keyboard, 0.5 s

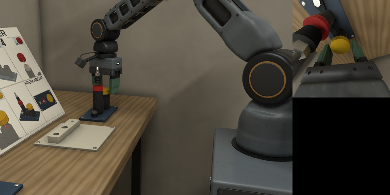R -126 244 1034, 0 100 0, -85 0 52, 56. Camera 318, 1 25 97, 100 -3 0

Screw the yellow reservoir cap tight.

> a11 q54
